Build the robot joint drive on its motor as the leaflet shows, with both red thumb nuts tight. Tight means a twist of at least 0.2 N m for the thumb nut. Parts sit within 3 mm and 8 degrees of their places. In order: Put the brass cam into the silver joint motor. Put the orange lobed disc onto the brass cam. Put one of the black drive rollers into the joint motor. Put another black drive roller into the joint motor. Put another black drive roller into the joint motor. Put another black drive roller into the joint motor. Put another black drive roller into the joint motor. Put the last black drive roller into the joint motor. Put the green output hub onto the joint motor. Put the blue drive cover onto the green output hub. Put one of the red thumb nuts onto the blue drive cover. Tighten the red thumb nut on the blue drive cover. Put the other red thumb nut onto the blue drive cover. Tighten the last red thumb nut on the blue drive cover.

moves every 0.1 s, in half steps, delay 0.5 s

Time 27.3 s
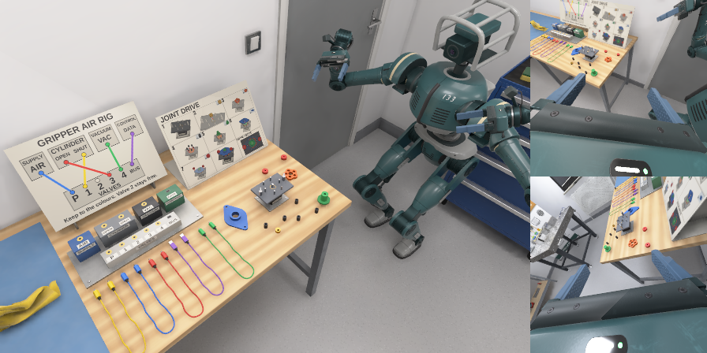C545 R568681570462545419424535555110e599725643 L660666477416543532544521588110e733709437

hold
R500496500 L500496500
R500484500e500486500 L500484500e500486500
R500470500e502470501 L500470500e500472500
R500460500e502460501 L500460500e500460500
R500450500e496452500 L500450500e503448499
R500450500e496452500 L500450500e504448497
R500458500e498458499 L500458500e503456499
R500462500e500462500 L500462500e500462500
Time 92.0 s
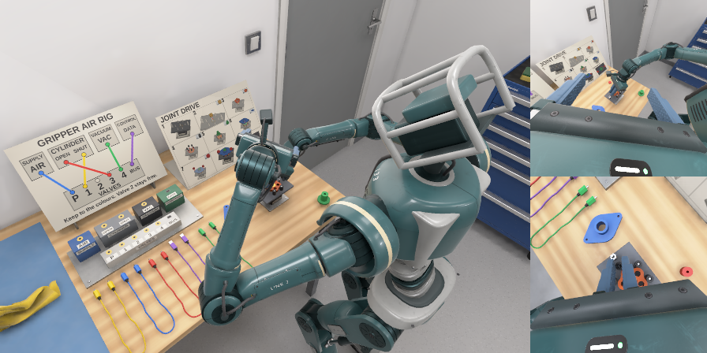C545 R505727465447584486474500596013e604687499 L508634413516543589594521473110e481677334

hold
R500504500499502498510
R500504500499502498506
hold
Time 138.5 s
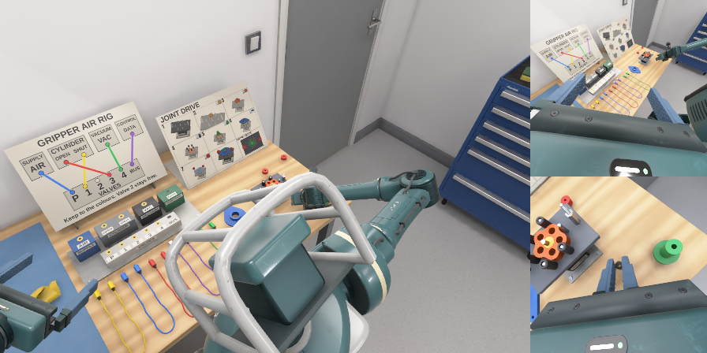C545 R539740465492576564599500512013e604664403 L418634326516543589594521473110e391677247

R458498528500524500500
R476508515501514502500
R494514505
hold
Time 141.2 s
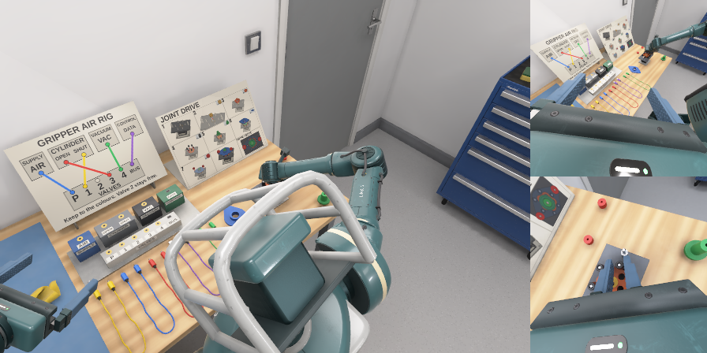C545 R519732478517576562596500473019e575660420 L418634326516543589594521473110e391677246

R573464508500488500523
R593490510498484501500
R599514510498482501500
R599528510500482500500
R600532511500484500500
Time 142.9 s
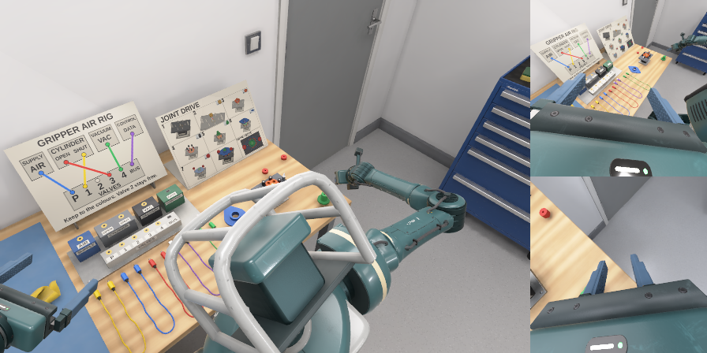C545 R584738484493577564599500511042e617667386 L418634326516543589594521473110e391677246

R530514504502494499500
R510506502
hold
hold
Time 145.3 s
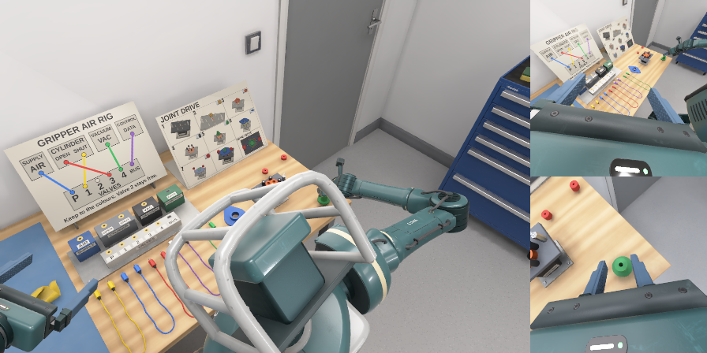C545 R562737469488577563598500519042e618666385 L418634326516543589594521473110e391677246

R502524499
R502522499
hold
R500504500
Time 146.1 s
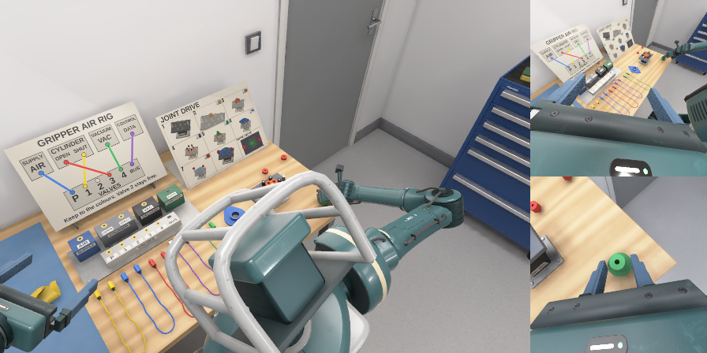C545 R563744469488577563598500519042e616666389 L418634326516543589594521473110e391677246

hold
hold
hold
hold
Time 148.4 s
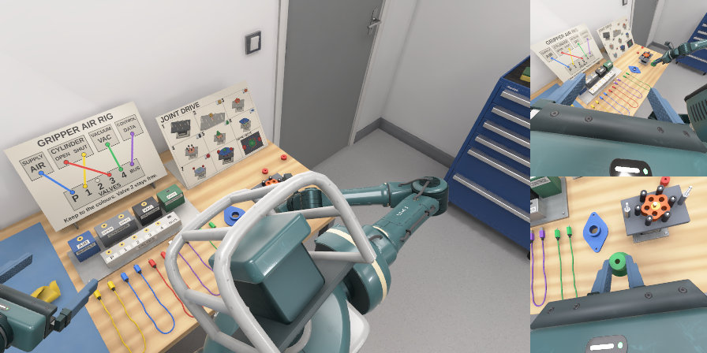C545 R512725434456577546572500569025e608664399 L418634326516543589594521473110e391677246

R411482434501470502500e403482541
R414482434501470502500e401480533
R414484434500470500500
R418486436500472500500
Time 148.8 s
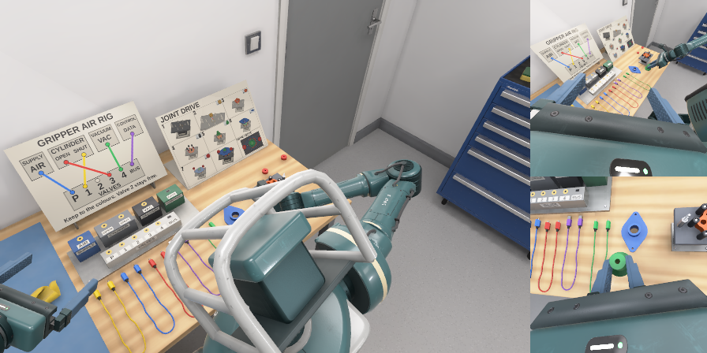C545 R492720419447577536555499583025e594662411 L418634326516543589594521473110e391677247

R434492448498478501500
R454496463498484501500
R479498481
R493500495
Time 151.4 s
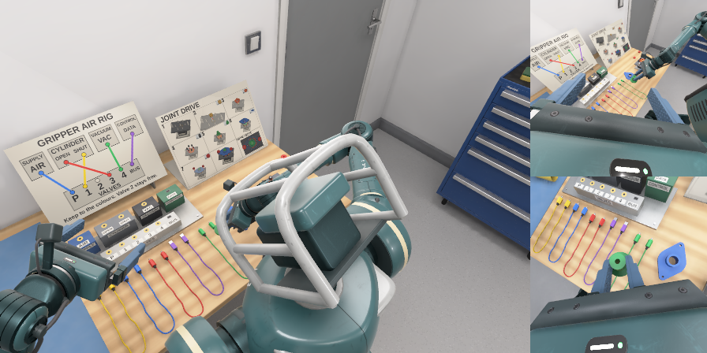C545 R473715413437577511518500598025e570656442 L435634345516543589594521473110e406677265

B507461500
B506462500
B506462500
B507463500
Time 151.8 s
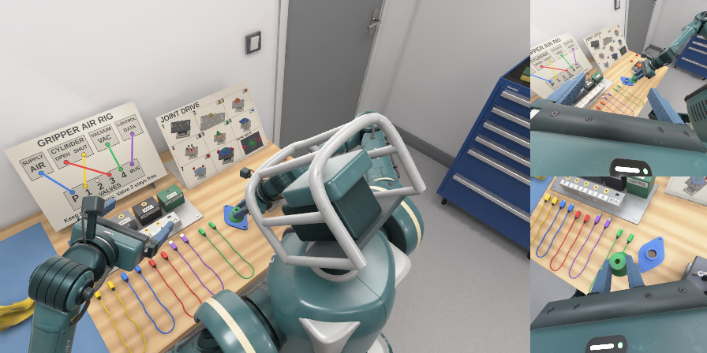C545 R484715425437577511518500598025e581656454 L446634358517543589594521472110e417677277

B507463500
R500500500 B506464500
B506466500
B505468500
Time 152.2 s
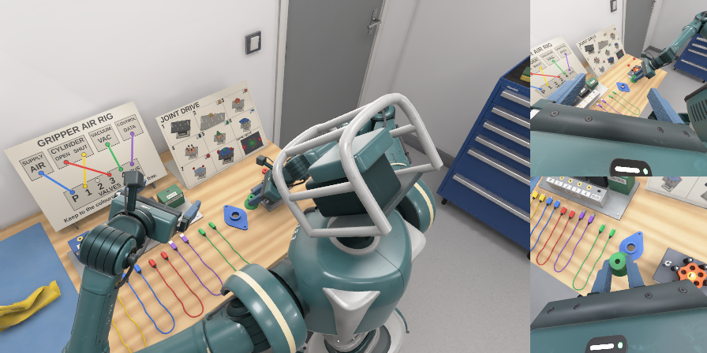C545 R496715438437577511518500598025e592656467 L457634371517543589594521472110e428677290

B505470500
B505472500
B505475500
B504477500
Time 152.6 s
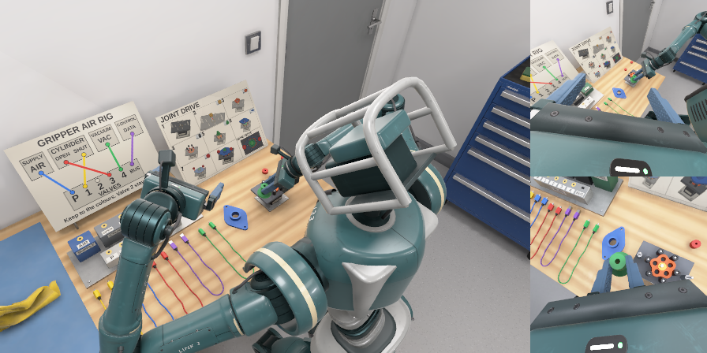C545 R505715449437577511518500598025e603656480 L466634382517543589594521472110e439677303

B503480500
B503483500
B503486500
B502488500
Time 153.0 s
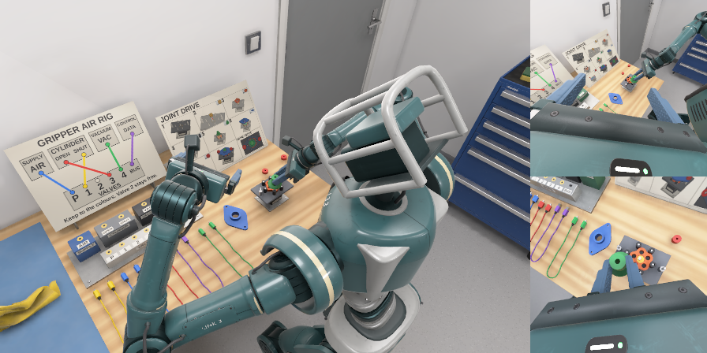C545 R515715461437577511518500598025e612656490 L476634394516543589594521472110e448677313

B501492500
B501495500
hold
hold
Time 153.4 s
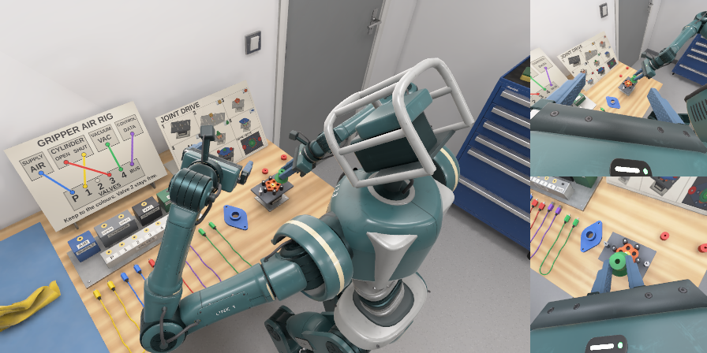C545 R521715467437577511518500598025e618656497 L482634400516543589594521472110e454677320

hold
hold
hold
R496492501
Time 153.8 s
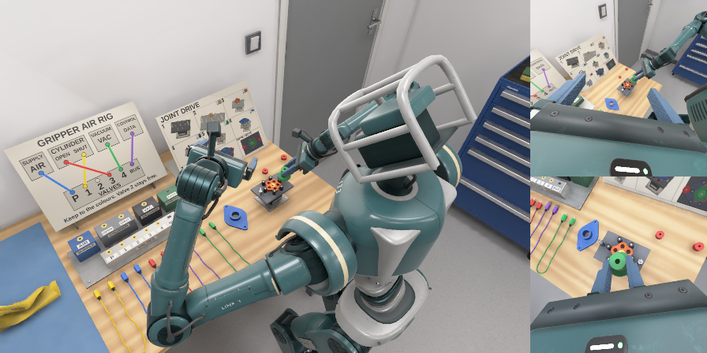C545 R523715470437577511518500598025e620656500 L484634403516543589594521472110e456677323

R490488501
R473508505
R457530505
R457540505
R469536503
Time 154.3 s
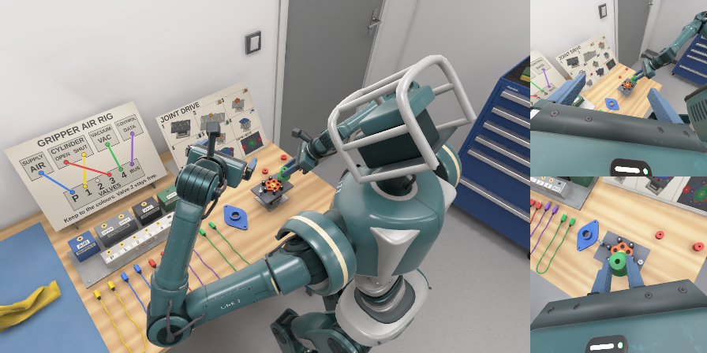C545 R522715470437577511518500598025e620656500 L484634403517543589594521472110e456677323

R484528503501498502500
R496520501
R500510500500500500500
hold
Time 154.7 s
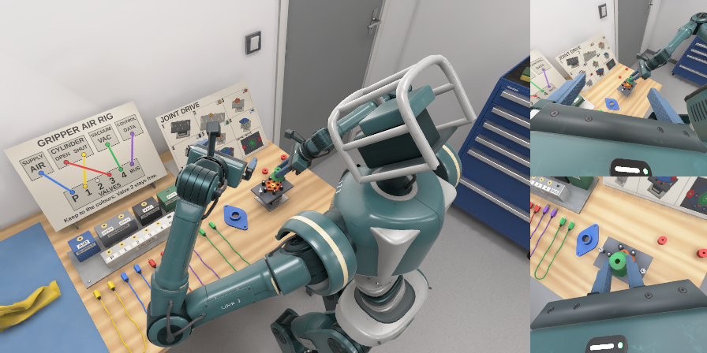C545 R516718471437577511518500598025e615657501 L484634403517543589594521472110e456677323

hold
R503510500e496500498
R503520500
R500522500
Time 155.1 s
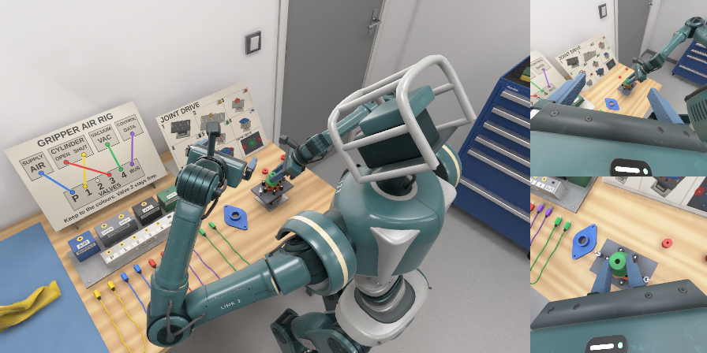C545 R512723471437577511517500599025e610661501 L484634403516543589594521472110e456677323

R500518500
R500510500
hold
hold
hold
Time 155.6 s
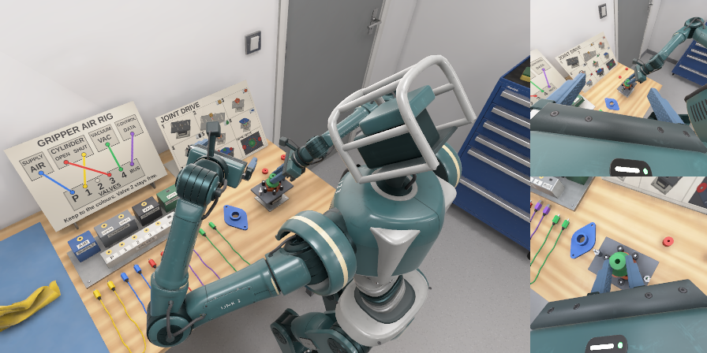C545 R513725471437577511517500598025e610662501 L484634403517543589594521472110e456677323

R500504500
R500506500
hold
hold
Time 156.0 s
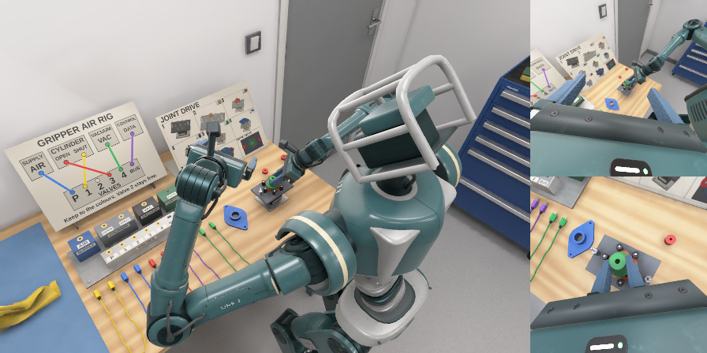C545 R512728471437577511518500598025e610664501 L484634403517543589594521472110e456677323

R500504500500500500513
hold
hold
hold
hold
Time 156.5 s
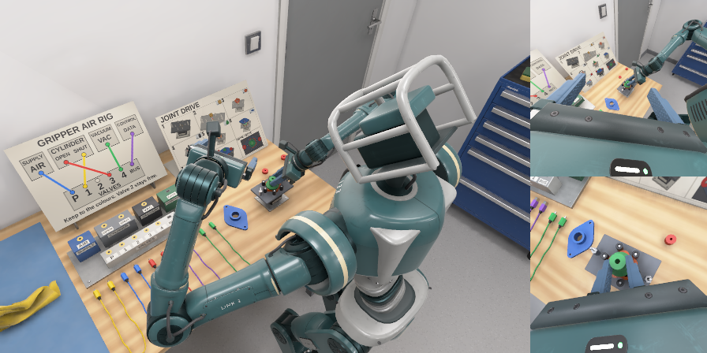C545 R512729471437577511517500598025e610664501 L484634403516543589594521472110e456677323

hold
R500476500
R499450498500502500500
R489434494499506498500e487452498
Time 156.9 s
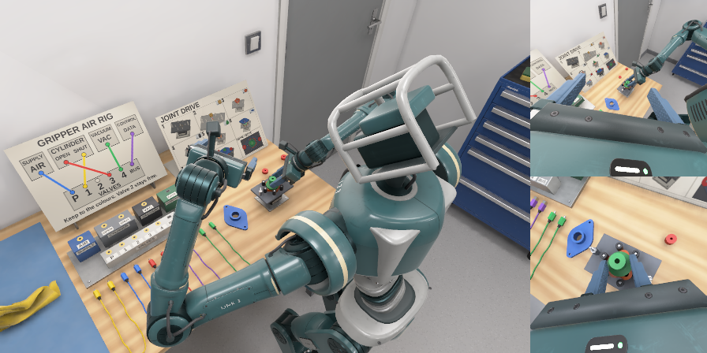C545 R512729471437577511517500598038e610665501 L484634403517543589594521472110e456677323

R474434485500512497518
R453470470500522494500
R434514457499532493500
R425534451498536494500e368520455
R427536452498536494500
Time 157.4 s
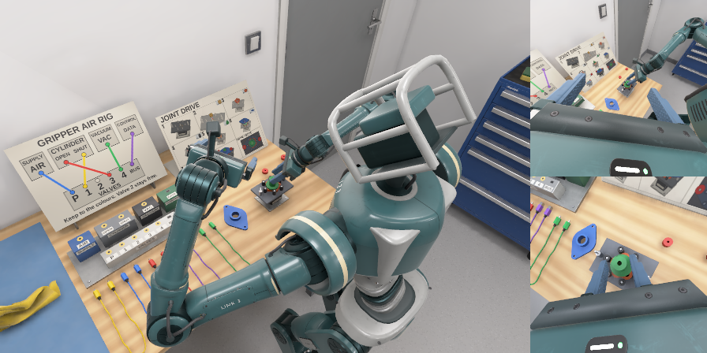C545 R512722471437577512519500598038e610662501 L484634403517543589594521472110e456677323

R434548454499534496500
R437562454499532496500
R441572459499530496500
R447576464497526497500
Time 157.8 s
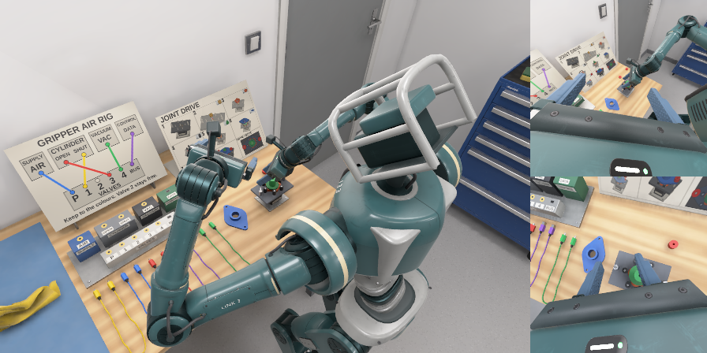C545 R501718464444580522537500593056e593658497 L484634403516543589594521472110e456677323

R464566473499518498500
R480550486500510500500e475528466
R492528497
hold
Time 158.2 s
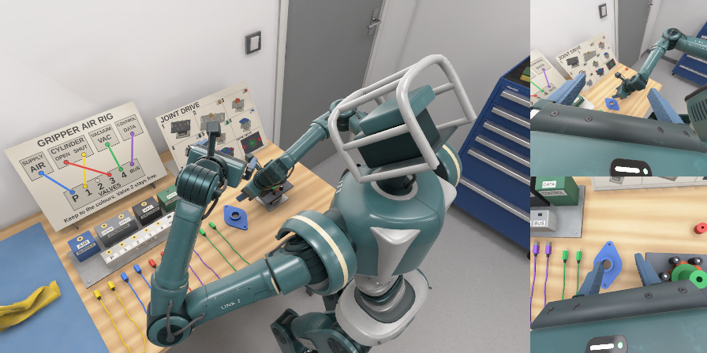C545 R487728455453582533557500582056e569665485 L484634403516543589594521472110e456677323

R500502500
hold
hold
hold
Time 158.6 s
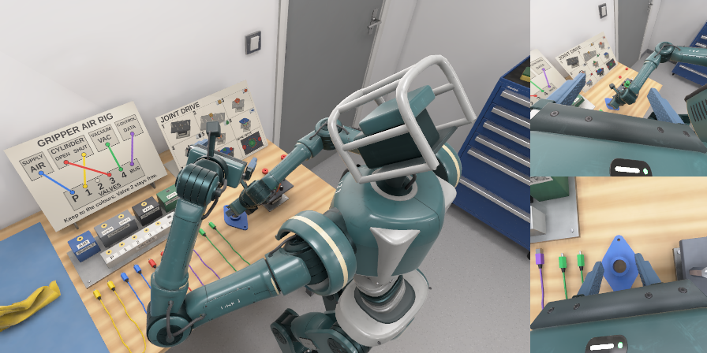C545 R479743449461584538569500572056e557675472 L484634403516543589594521472110e456677323

R500514497
R500528494
R499530496
R500524500
R502514499
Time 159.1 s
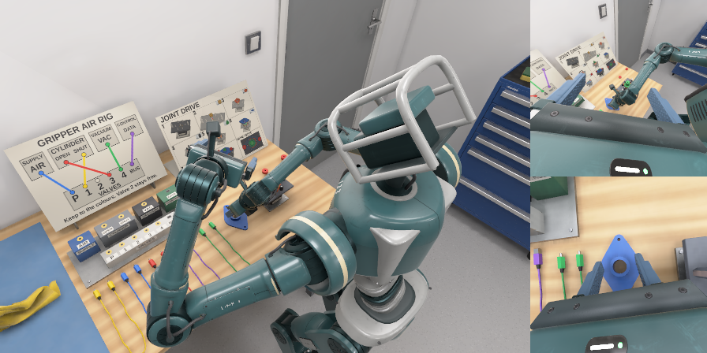C545 R478744449460584538569500573056e557676472 L484634403517543589594521472110e456677323

R500504500
hold
R501500502500500500460
R501500502499500498460
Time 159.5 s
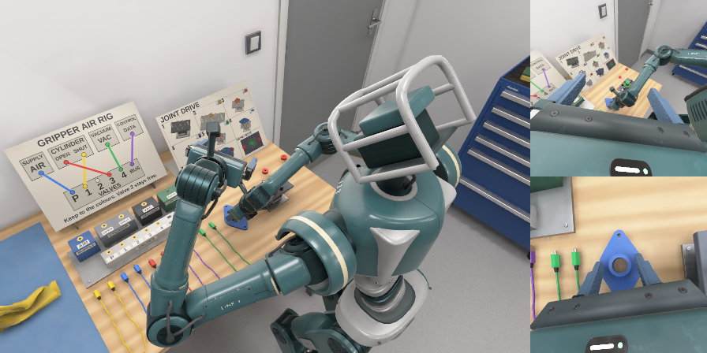C545 R478749448460584538569500573056e557678471 L484634403517543589594521472110e456677323

R500500500500500500460
R500500500500500500460
R500500500500500500461
hold
hold
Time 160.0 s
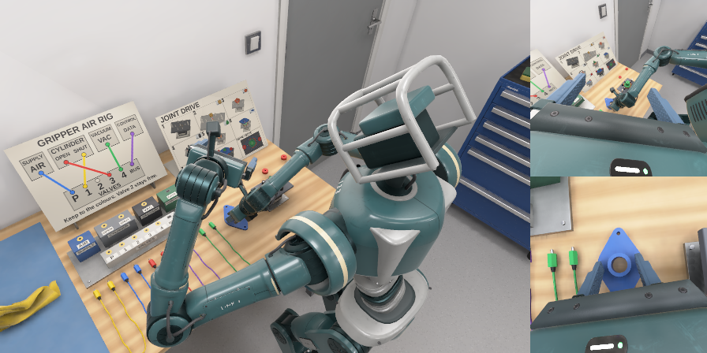C545 R478750448460584538569500573055e557680470 L484634403517543589594521472110e456677323

hold
R501480502500496500500
R507458505500490500500
R512442511500480500500
R519438515499470498500
R521434519499466498500
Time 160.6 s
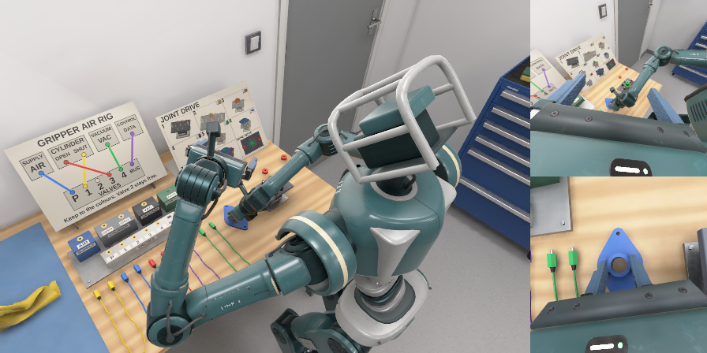C545 R478750448461584538569500572039e557680471 L484634403517543589594521472110e456677323

R523434517500466500500e548448549
R522436516500464500500e548448543 Le500498503
R522440516499464498500e548454537
R523454517499466498500
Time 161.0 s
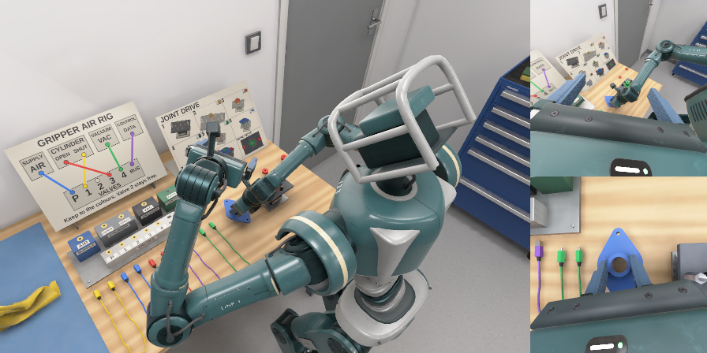C545 R480740450456584533560500580039e560675475 L484634403517543589594521472110e456677323

R521468519498466501500
R523484517498466501500
R523490517500466500500
R523492517500464500500
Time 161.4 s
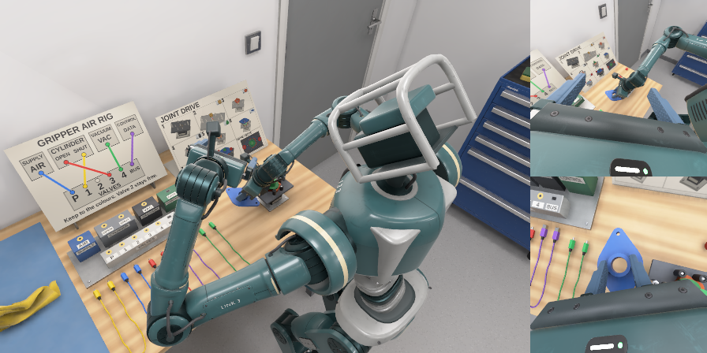C545 R486726454449584520536500593039e570663486 L484634403517543589594521472110e456677324

R524494516499464498500
R526494517499466498500
R526494517500466500500
R526496517500464500500
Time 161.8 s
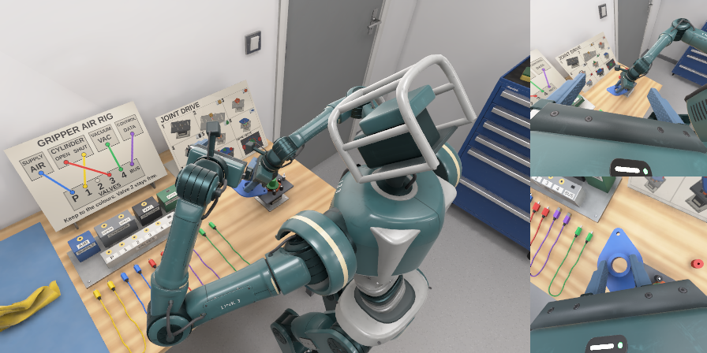C545 R491720457445584506511500599039e582658493 L484634403517543589594521472110e456677324

R524498516500464500500
R524498516500464500500
R526498517500464500500
R527500519500466500500
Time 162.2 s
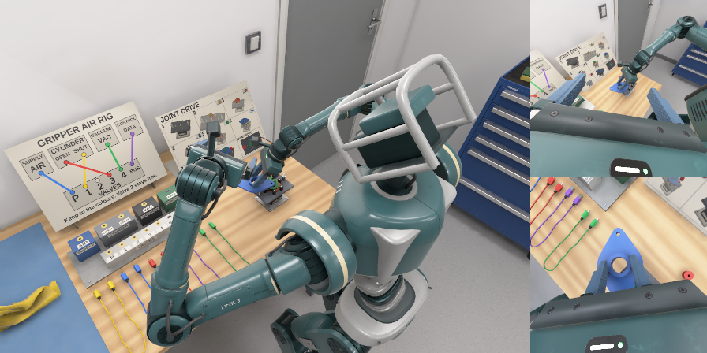C545 R496718460446584493487500599039e592658497 L484634403517543589594521472110e456677324

R526500517500466500500
R527498516500464500500
R527498516500464500500e510508502
R524502516500468500500
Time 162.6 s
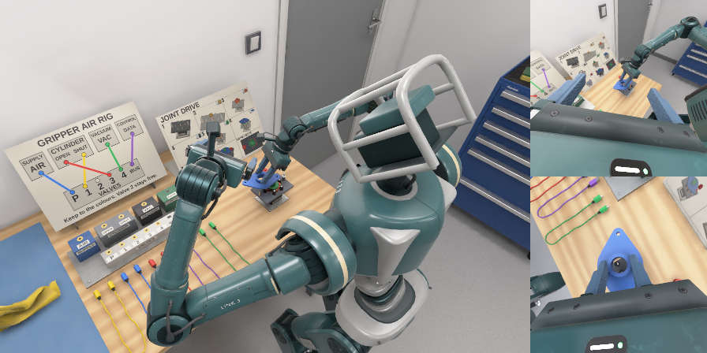C545 R501718464450584478461500592039e599660499 L484634403517543589594521472110e456677324

R520504514500474500500
R512512508500486500500
R504516502
R500510500
